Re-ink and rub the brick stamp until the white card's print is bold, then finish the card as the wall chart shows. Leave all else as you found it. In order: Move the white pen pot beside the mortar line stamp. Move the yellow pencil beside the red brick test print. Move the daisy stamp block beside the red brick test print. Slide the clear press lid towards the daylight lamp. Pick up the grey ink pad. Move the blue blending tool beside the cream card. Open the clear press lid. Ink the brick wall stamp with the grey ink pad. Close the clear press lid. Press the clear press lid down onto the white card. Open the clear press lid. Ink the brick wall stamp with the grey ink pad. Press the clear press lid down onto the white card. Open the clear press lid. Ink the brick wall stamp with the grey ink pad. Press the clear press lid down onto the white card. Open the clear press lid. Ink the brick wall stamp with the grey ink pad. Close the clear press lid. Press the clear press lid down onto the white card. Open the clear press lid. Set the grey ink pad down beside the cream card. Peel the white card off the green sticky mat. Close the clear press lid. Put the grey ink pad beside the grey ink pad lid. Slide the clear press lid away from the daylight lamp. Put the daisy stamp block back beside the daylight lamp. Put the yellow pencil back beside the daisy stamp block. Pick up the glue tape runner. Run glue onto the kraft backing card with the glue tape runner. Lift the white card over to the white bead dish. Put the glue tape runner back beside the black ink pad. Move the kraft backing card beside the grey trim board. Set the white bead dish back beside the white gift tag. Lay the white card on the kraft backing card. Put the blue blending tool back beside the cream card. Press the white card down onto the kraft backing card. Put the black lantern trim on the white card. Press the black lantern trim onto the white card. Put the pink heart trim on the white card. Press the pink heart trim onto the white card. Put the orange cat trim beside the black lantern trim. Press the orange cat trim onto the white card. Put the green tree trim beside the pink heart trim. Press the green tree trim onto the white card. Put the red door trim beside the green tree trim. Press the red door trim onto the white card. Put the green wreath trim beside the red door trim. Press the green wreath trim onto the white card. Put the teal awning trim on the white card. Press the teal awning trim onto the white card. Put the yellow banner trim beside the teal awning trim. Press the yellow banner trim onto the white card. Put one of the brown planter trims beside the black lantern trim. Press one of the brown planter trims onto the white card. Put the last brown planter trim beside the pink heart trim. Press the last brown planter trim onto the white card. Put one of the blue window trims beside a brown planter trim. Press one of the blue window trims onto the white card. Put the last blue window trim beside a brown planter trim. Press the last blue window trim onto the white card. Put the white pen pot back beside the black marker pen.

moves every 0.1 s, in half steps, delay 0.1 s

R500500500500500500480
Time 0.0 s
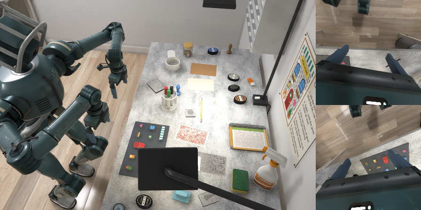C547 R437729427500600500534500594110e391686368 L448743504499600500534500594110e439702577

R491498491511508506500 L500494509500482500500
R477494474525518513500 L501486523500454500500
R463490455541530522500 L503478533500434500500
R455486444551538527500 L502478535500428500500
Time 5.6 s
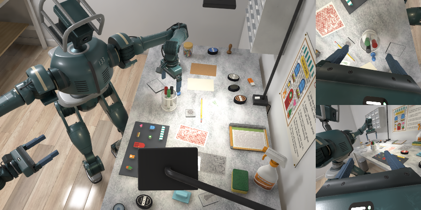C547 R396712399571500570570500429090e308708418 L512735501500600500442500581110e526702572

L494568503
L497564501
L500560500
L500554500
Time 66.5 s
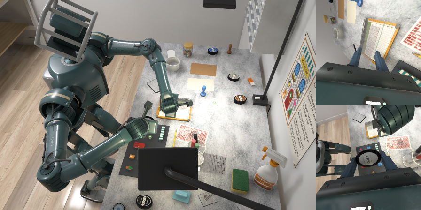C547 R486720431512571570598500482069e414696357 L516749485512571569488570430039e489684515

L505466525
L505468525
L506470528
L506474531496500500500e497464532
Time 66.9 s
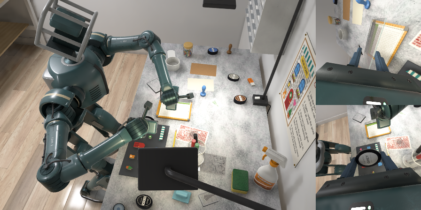C547 R486720431512571570598500482069e414696357 L517742490512571569488570430039e488678520

L506476531488500501495e493454539
L504482527482500504500e497462548
L503490520479500505500
L504494518477500506500
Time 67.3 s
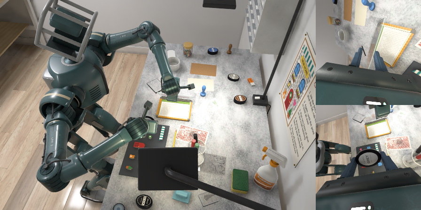C547 R486720431512571570598500482069e414696357 L518737496511578562487563424034e487670530

L504494518475500505490
L507492526470500505500
L507492533467500507488
L506492535464500508500
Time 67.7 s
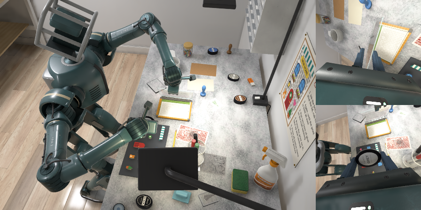C547 R486720431512571570598500482069e414696357 L519736501508589545485546413020e488668546

L506494535462500507496
L507492538463500505500
L509492543465500506500
L508496536469500506500
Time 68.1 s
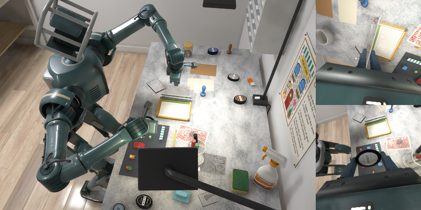C547 R486720431512571570598500482069e414696357 L521734509504598520483520404012e486670567

L506498528474500507500
L504500522477500506500
L503500524475500505500
L505502532470500505500
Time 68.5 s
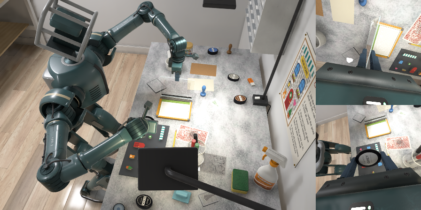C547 R486720431512571570598500482069e414696357 L522734515500600500483500402012e482675580

L507504542467500507488
L510508546464500508500
L510512546462500507500
L509516543462500507500
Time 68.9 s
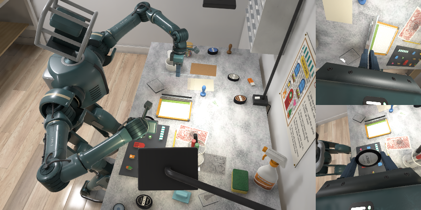C547 R486720431512571570598500482069e414696357 L523735524495596472483472406004e476684595

L509516543462500507500
L507520542464500508500e466538543
L508522540465500506500
L506524535465498506500
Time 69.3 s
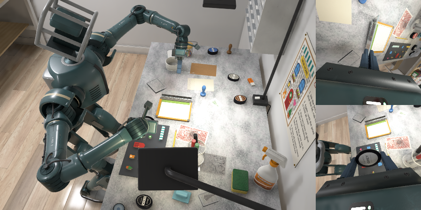C547 R486720431512571570598500482069e414696357 L525739532491586450485449415004e469693605

L506524528468500505500
L503520520473500504500
L503516511480500503500
L503510504487500502500
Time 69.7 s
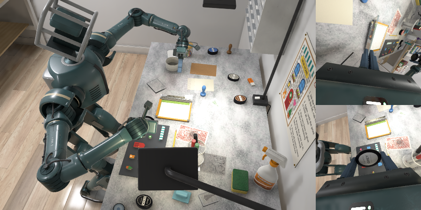C547 R486720431512571570598500482069e414696357 L526744538488573433487431428004e465699608

L500506500493500501500
hold
hold
hold
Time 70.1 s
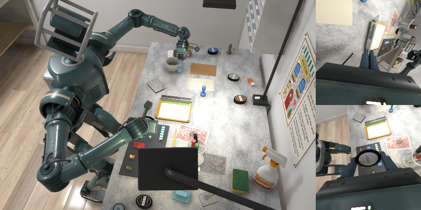C547 R486720431512571570598500482069e414696357 L526745538487570429488428431004e465700609

R506508523
R513516552
R520524578
R523526594
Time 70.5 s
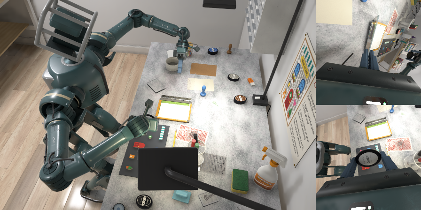C547 R488722438512571570598500483069e421696359 L526745538487570429488428431004e465700609

R525528602e574482530
R527530603
R527530603
R525530602
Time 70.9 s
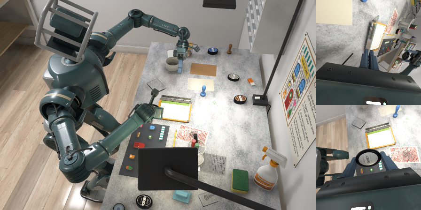C547 R493729459512571570599501483069e438693367 L526745538487570429488428431004e465700609

R527528603
R527530603
R527530603e574482573
R527530603499502497500e571484580
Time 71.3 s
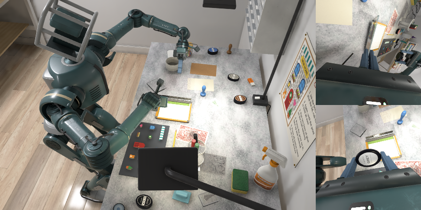C547 R498735482511571570599501483069e454691381 L526745538487570429488428431004e465700609

R528528601e566494585
R528530601e560500588
R528534601e553502592
R525542597
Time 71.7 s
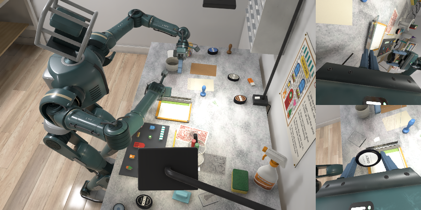C547 R503741503512571569598500483069e467690400 L526745538487570429488428431004e465700609

R520556581
R516566563
R512560542
R507546529
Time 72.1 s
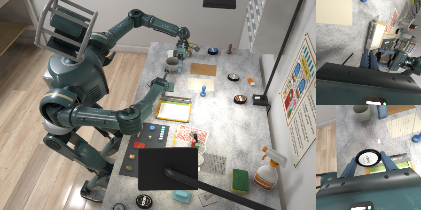C547 R507753520512571569598500483069e473696414 L526745538487570429488428431004e465700609

R505532521
R504522518
R503512511
R503504504
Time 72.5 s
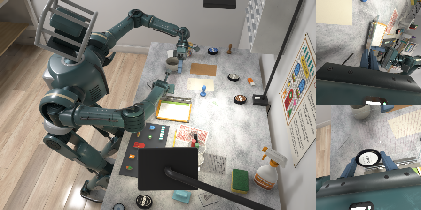C547 R507759524513571570598500482069e474699418 L526745538487570430488428431004e465700609

hold
L499500497
R504504500
R517504498
R532504495
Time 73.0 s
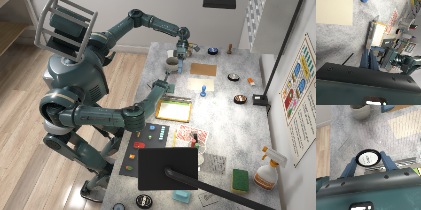C547 R508759524513571570598500482069e475700418 L526745538488570430488429431004e465700609

R540502494
R540502494
R540502494
R539502496
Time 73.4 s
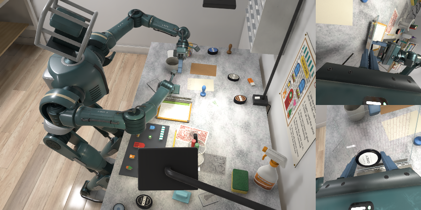C547 R516759522513571570598500482069e475704419 L526745538488570430488429431004e465700609

R541502495
R540504494
R540504492
R540502494
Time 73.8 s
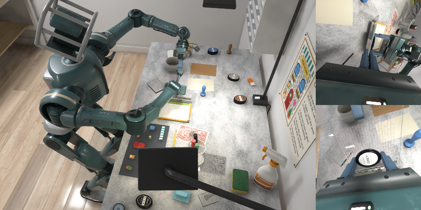C547 R524759521513571570598500482069e475708421 L526745538488570430488429431003e465700609

R541502495
R540502494
R540502494
R539502496
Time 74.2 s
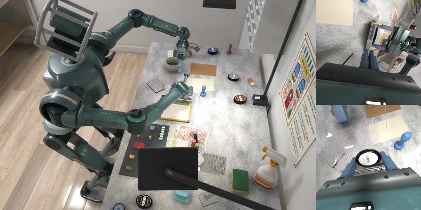C547 R532759519512571570598500482069e476711426 L526745538488570430488429431003e465700609

R541502495
R538500497
R527490510
R511482522
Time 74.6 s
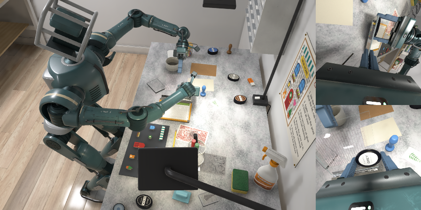C547 R540759518512571570598500482069e476713433 L526745538488570430488429431003e465700609

R493482526
R477488522
R465496515
R459500512
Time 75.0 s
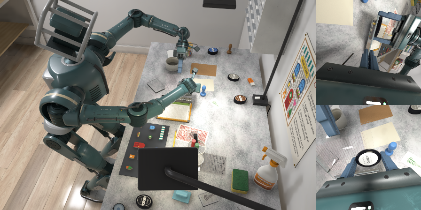C547 R538756522513571569598500482069e476710432 L526745538488570430488429431003e465700609

R458502512
R457502513
R455504512
R455504512
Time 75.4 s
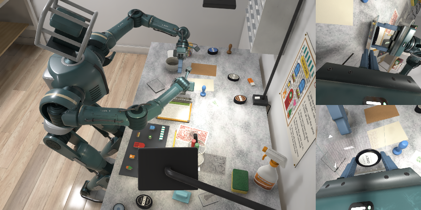C547 R530755524513571569598499482069e476708427 L526745538488570430488429431003e465700609

R456504511
R456504511
R456504511
R456504511
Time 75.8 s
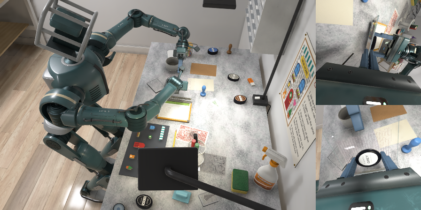C547 R522755525513571570598500482069e476705423 L526745538488570430488429431003e465700609

R455504512
R455504512
R456504511
R458502512
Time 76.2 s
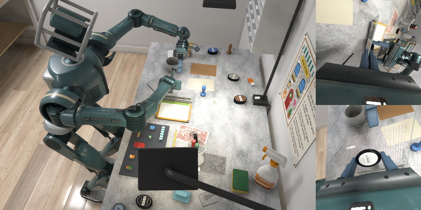C547 R514755527513571569598499482069e475701421 L526745538487570430488429431004e465700609

R468494517
R482486522
R499484522
R517486516
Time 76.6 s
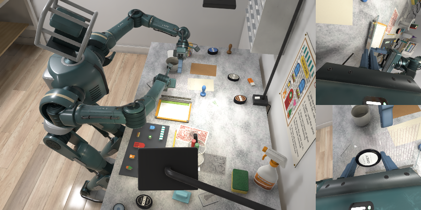C547 R509753530513571569598500482069e475698423 L526745538487570430487429431003e465700609

R528490508
R537498499
R541502495
R542502493
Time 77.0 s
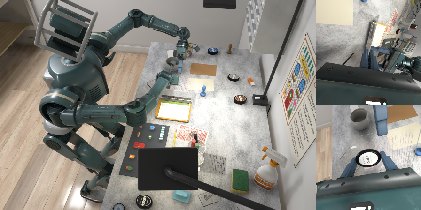C547 R515752531513571569598500482069e476701425 L526745538487570430487429431003e465700608

R542502493
R540502494
R540504494
R540502492
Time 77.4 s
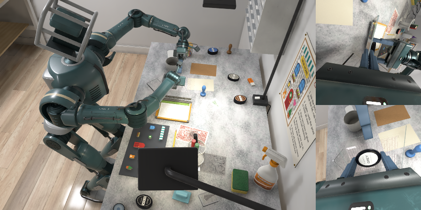C547 R523751529513571570598500482069e476705428 L526745538487570430488429431004e465700609

R542502493
R541502495
R540502494
R542502493
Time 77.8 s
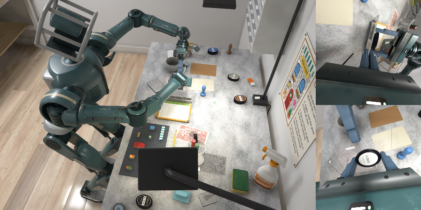C547 R531751528512571570598500482069e476708432 L526745538488570430488429431004e465700609

R542502493
R539502496
R536496501
R528490508
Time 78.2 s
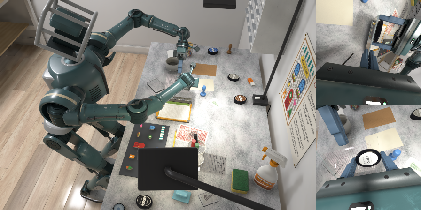C547 R539751526512571570598500482069e476709439 L526745538488570430488429431003e465700609

R515484519
R501482523
R482488522
R467494516501500498500
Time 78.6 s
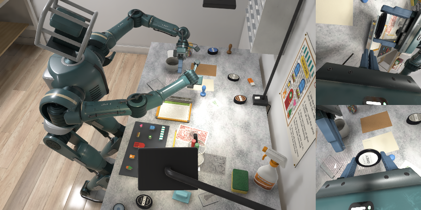C547 R542748529513571569598500482069e475708444 L526745538488570430488429431004e465700609

R458500512
R458502512
R458504512
R456504511
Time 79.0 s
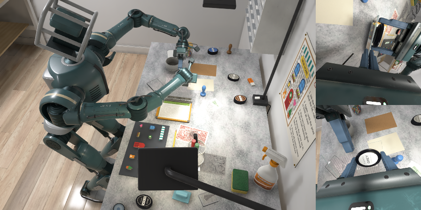C547 R534748531513571570598499482069e476706436 L526745538488570430488429431004e465700609

R455504512
R455504512
R456504511
R456502511
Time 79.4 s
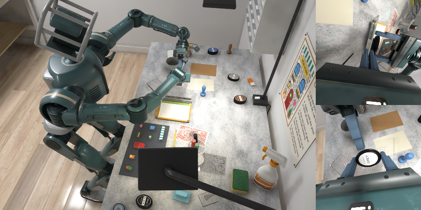C547 R526748533514570570598499482069e476703431 L526745538488570429488428431003e465700609

R456504511
R458502512
R456504511
R456504511
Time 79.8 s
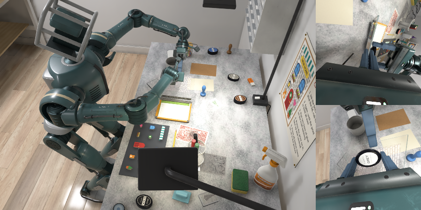C547 R518748534513571570598499482069e476700429 L526745538488570430488428431004e465700609

R458502512
R463502510
R476502507
R486504504
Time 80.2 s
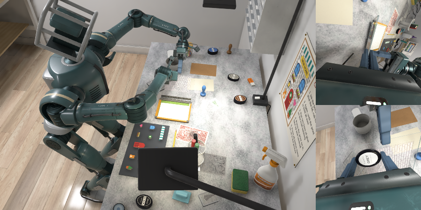C547 R510748535513571570598499482069e476697428 L526745538487570430487428431003e465700609

hold
hold
R493484483499500502500
R488464459
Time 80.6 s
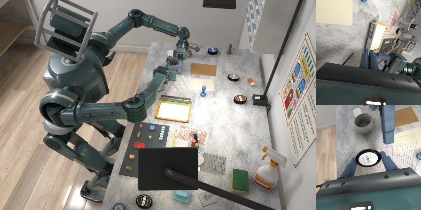C547 R509748535513571570598499482069e475696426 L526745538487570430487428431004e465700609

R486450432
R481452415501500503500
R478462405
R475474398 L501498498500498500500
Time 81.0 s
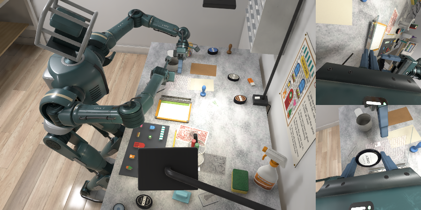C547 R506738521513571570598500482069e471691410 L526745538487570430487428431003e465700608

R473480397 L498490490508498498500
R474480396 L496482482518498496500
R474480396e445498412 L494476472527500496500
R474480396 L494472465532500495500
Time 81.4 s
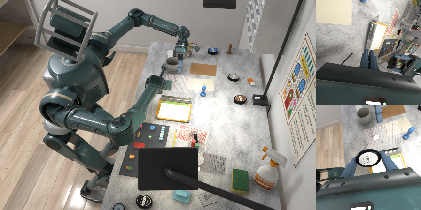C547 R501734499513571570598500482069e461690390 L525743535489576436487435425003e467697607

R474480396 L492472460535500494500
R474480396 L490474459537500495500
R475482398 L491478457537500495500e534450453
R475482398 L491482457535500494500e534446445
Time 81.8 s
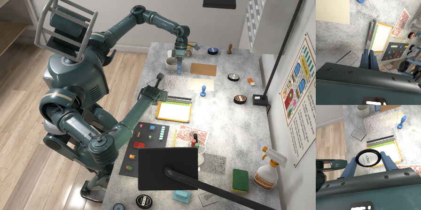C547 R496729477513571570598500482069e447693373 L524737527493591459484459410003e473687599

R474480396 L492486455535500494500
R475480394 L492488455535500494500
R476480397 L490492454535500494500
R476480397e419510464 L491496452537500495510
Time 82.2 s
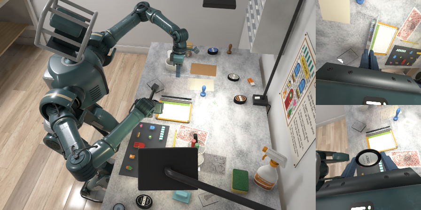C547 R491725455513571569598500482069e430696362 L522734518498599485483485403004e481677585

R478482405e428506473 L491500452537500495508
R480484415e440506482 L491502452536502492500
R485488435 L490506454536502492500
R489490456 L490506454538500493508
